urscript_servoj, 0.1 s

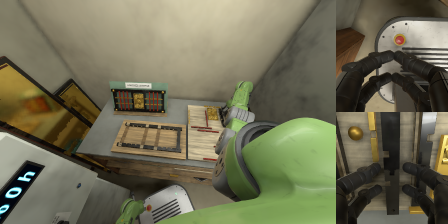R joints 53 48 17 25 144 111 29, 437 -677 808, 0 1 -100, 48 88 0, 30, tips 18 -23 147, 18 23 147, -18 23 147, -18 -24 147. L joints -27 -39 15 80 18 -65 135, 158 157 492, 0 0 -100, 0 -100 0, 0, tips 18 9 146, 18 -4 146, -18 -7 146, -18 6 146. Torso joints 659. Base. Head -22 50. Camera 103 -32 1501, 59 -24 -77, -38 -92 0
servoj([0.9313, 0.8351, 0.3028, 0.4434, 2.5174, 1.9313, 0.5094]) # right
rq_move(195) # right
set_thumb([0.018, -0.023, 0.147]) # right
set_index([0.018, 0.023, 0.147]) # right
set_middle([-0.018, 0.023, 0.147]) # right
set_ring([-0.018, -0.024, 0.147]) # right
servoj([-0.4756, -0.6851, 0.2582, 1.3930, 0.3083, -1.1328, 2.3537]) # left
rq_move(255) # left
set_thumb([0.018, 0.009, 0.146]) # left
set_index([0.018, -0.004, 0.146]) # left
set_middle([-0.018, -0.007, 0.146]) # left
set_ring([-0.018, 0.006, 0.146]) # left
set_torso([0.659])
set_base([0.000, 0.000, 0.0000])
set_head([-0.3914, 0.8786])

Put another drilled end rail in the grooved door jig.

servoj([0.9321, 0.8432, 0.2818, 0.4423, 2.5296, 1.9077, 0.5198]) # right
rq_move(212) # right
set_thumb([0.018, -0.017, 0.147]) # right
set_index([0.018, 0.018, 0.147]) # right
set_middle([-0.018, 0.017, 0.147]) # right
set_ring([-0.018, -0.019, 0.147]) # right
set_thumb([0.018, 0.006, 0.145]) # left
set_index([0.018, -0.001, 0.145]) # left
set_middle([-0.018, -0.003, 0.144]) # left
set_ring([-0.018, 0.003, 0.144]) # left
